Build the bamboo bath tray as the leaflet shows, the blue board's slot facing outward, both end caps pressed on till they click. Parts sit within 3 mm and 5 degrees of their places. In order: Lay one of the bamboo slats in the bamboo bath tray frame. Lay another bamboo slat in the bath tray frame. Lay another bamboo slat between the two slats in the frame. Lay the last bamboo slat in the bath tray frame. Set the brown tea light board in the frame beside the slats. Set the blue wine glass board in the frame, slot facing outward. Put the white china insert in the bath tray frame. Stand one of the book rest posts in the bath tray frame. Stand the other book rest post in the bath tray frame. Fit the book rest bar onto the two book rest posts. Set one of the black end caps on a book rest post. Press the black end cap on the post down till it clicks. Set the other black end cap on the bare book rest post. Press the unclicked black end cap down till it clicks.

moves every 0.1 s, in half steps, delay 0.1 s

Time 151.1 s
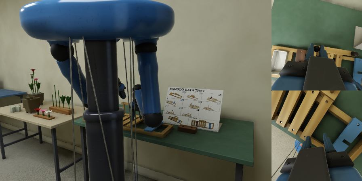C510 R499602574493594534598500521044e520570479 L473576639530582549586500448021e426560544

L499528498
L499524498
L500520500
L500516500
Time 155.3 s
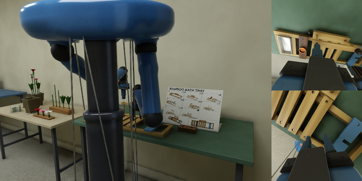C510 R499602574493594534598500521044e520570479 L473579639499600500586501448000e439534568

L500514500
L500516500
L499514498
L499510498
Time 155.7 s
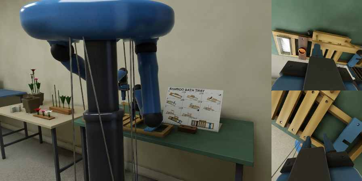C510 R499602574493594534598500521044e520570479 L473582639499600500586501448000e439534568

L500506500
L500498500
L500488500
L500480500
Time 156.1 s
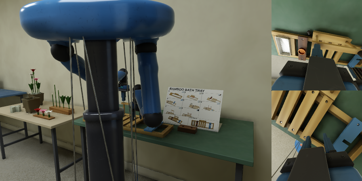C510 R499602574493594534598500521044e520570479 L473583639499600500586501448000e439535567

L500478500
L500486500
hold
hold
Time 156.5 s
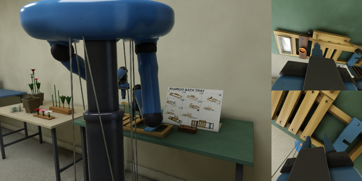C510 R499602574493594534598500521044e520570479 L473579639499600501586501448000e439534568

hold
L500500500500500500536
hold
hold
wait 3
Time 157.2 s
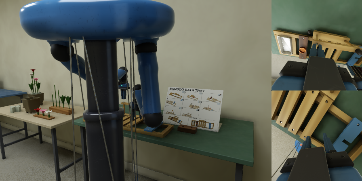C510 R499602574493594534598500521044e520570479 L473579639499600500586501448015e439534568

hold
hold
L499512498
L499534498
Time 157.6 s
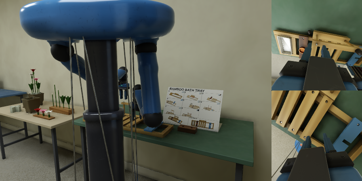C510 R499602574493594534598500521044e520570479 L473579639499600500586501448036e439534568

L500538500
L500518500
L500502500
hold
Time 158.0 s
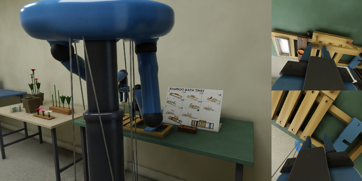C510 R499602574493594534598500521044e520570479 L473585639499600500586501448036e439535567

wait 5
L500498500500500500464
hold
hold
hold
hold
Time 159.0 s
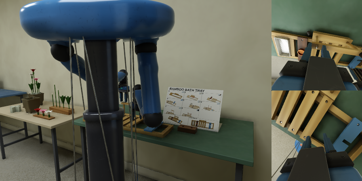C510 R499602574493594534598500521044e520570479 L473585639499600500586501448028e439535567

hold
hold
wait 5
L499496498
L499494498
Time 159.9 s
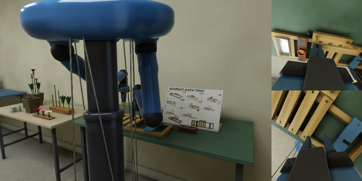C510 R499602574493594534598500521044e520570479 L473585639499600500586501448006e439535567

hold
L500498500
hold
hold
L500502500
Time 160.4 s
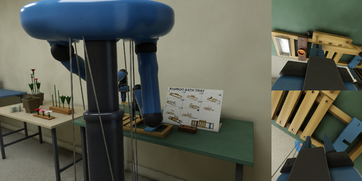C510 R499602574493594534598500521044e520570479 L473584639499600500586501448006e439535567

L500504500
L500504500
hold
hold
L499500498500500500540
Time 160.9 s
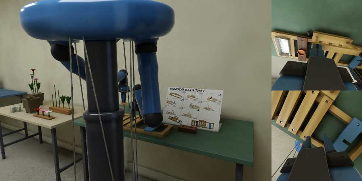C510 R499602574493594534598500521044e520570479 L473585639499600500586501448006e439535567

L500500500500500500540
L500500500500500500540
L500500500500500500540
L500500500500500500540
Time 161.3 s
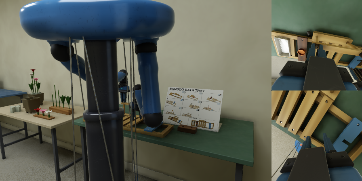C510 R499602574493594534598500521044e520570479 L473585639499600500586501448022e439535567

L500500500500500500540
L500498500500500500527
hold
hold
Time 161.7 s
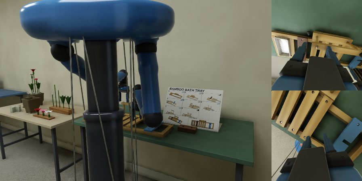C510 R499602574493594534598500521044e520570479 L473585639499600500586501448070e439535567

hold
L499488498
L499464498
L495452503
L485452510
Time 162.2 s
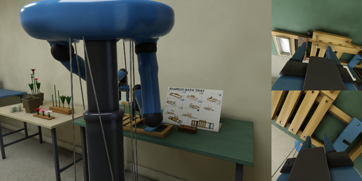C510 R499602574493594534598500521044e520570479 L473582639499600500586501448070e439535567

L469456518
L449458532
L436460541
L428466543
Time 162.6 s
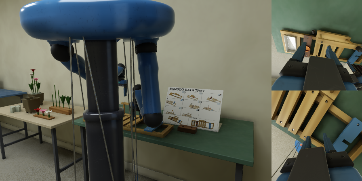C510 R500602574493594534598500521044e520570479 L466571643499600501586501448070e436531571

L426470544
L429474542
L440480537
L453490530
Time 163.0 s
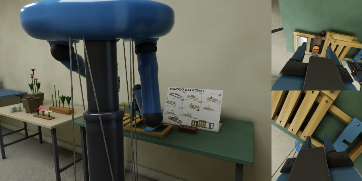C510 R499602574493594534598500521044e520570479 L450565653499600500586501448070e429524578

L470496520
L486500507
hold
hold
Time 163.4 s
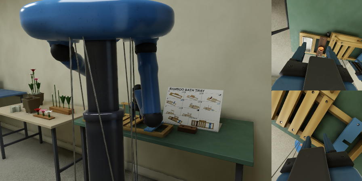C510 R499602574493594534598500521044e520570479 L443564657499600500586501448070e425520581

hold
hold
L500498500
R500492500e500494500 L500492500e500492500
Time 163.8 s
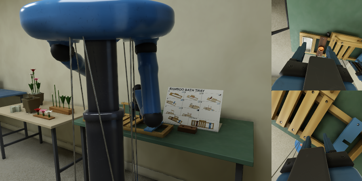C510 R499602574493594534598500521044e520570479 L443564657499600500586501448070e426520581

R500480500e500482500 L500480500e500482500
R500468500e500468500 L500468500e500468500
R499458498e500460500 L500456500e500460500
R499448498e499460503 L500448500e498456501
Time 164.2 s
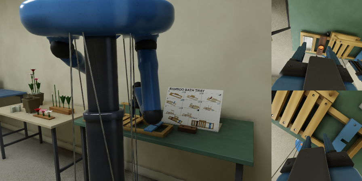C510 R499596574493594534598500521044e520566480 L443558657499600500586501448070e426516581

R500452500e499460503 L499452498e500460500
R500456500e498460501 L500456500e500460500
R500460500e500460500 L500460500e500460500
R500462500e499460498 L500462500e500462500
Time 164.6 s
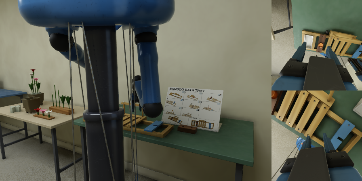C510 R499586574493594534598500521044e520558480 L443548657499600500586501448070e426507581

R500462500e499460498 L500462500e500462500
R501460497e500460500 L500460500e500462500
R500460500e500460500 L500460500e500462500
R500462500e500460500 L500462500e499462498
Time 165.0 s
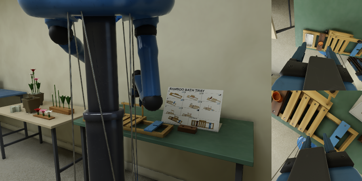C510 R499577574493594534598500521044e520549480 L443539657499600500586501448070e426498581

R500462500e500460500 L500462500e500462500
R500460500e500460500 L500460500e500462500
R500460500e500460500 L502460499e500462500
R500466500e501460497 L502464499e499464498
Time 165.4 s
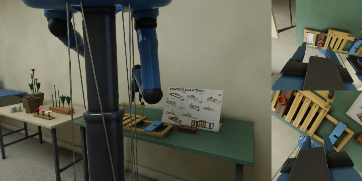C510 R499568574493594534598500521044e520540480 L443531658499600500586501448070e426489581

R499476498e502460495 L499474498e499468498
R499486498e502474495 L499488498e499482498
hold
hold
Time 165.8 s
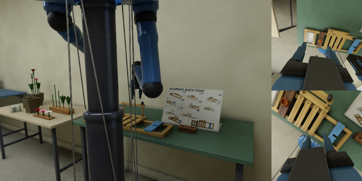C510 R499564574493594534598500521044e520532479 L443526657499600500586501448070e426482581

hold
hold
hold
B502501498
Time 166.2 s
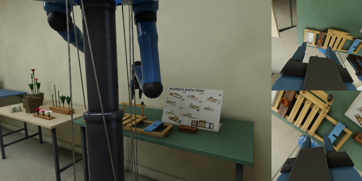C510 R499564574493594534598500521044e520533479 L443526657499600500586501448070e426483581

B505504492
B510507483
R499500503 B515510476
B520513469
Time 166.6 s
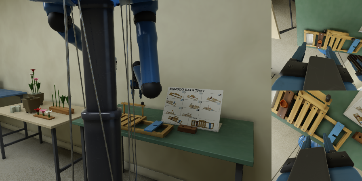C510 R501564575495594534599500516044e517533481 L449526661499600501583501444070e427482586

B524516462
B527518456
L499500503 B530520452
B533521448
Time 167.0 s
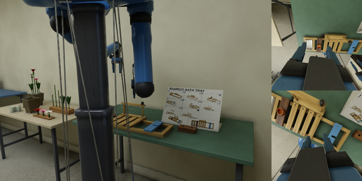C510 R503564580499594534600500505044e510533483 L461526672499600500577501436070e431482597

B535522444
B536523442
B536524442
B536523443
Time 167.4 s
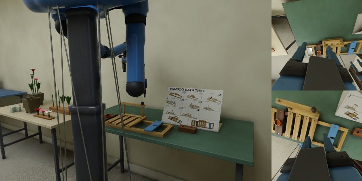C510 R509564587505594534599500488044e499533490 L483526684499600501564501423070e440482615

B535522444
B534521446
B531520450
B528519455
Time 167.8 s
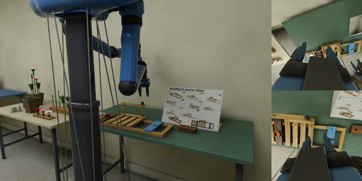C510 R515564593510594533596500471044e489533499 L506526693500600501550501414070e452482632

B524517460
B521514466
B516511474
B511508481
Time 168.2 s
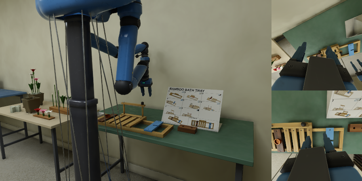C510 R520564596514594531592500461044e483533506 L523526696499600501540501408070e463482643

B507504488
hold
hold
hold
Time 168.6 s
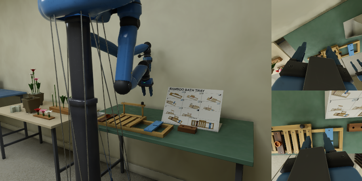C510 R522564596515594531591500458044e481533508 L527526696499600501537501407070e467482646

hold
hold
L499500502
hold
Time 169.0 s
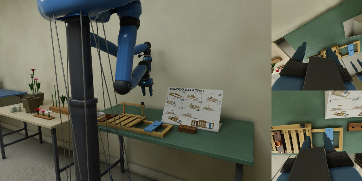C510 R522564596515594531591500458044e481533508 L527526696500600501538501407070e467482646

hold
hold
hold
L490520488498490504460
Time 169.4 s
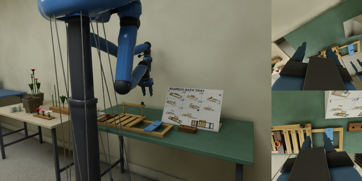C510 R522564596515594531591500458044e481533508 L527526696500600501538501407070e467482646

L479546479496480507460
L464568473495474511460
L449580468491468513500
L440586463489466513463
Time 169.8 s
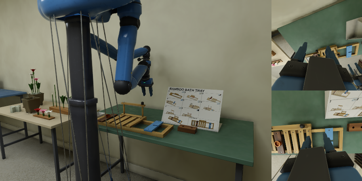C510 R522564596515594531591500458044e481533508 L521537691493600497552501414058e465489643

L436584462489466513500
L436582462489466513500
L435580461487466512500
L436580459486466511500
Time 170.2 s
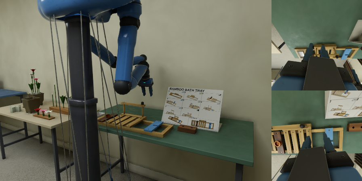C510 R522564596515594531591500458044e481533508 L507556683486598486572500431028e457502639

L436580457486468511500
L435578456486468511500
L434574454484468510500
L434572454482468509500
